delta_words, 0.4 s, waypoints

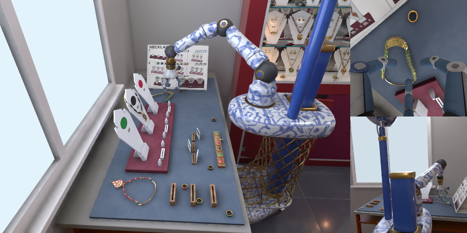R -36 667 1349, -3 100 8, 40 9 -91, 54, tips 0 -35 137, 31 17 137, -30 18 137. Base. Camera 1602, 0 55 84, 100 1 0

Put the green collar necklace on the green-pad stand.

R away 1 tipaway 0 close 1t500501500i500500500m500500500 B501446501
